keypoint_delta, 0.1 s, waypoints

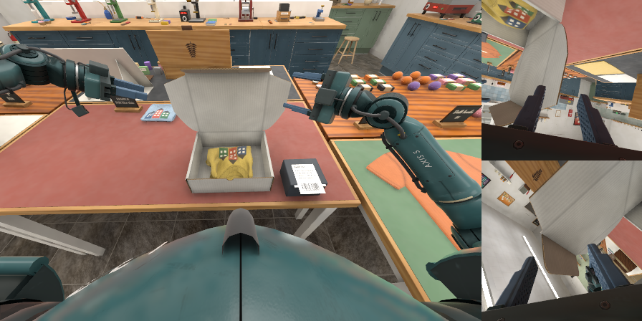R 143 204 430, -74 12 67, -22 89 -41, 67. L -302 229 475, 74 50 45, -51 -1 86, 43. Base. Head 0 49. Camera 502, 0 75 66, 100 0 0

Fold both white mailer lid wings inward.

R513496503500520502495501488 L500500500 B500500500 E502498
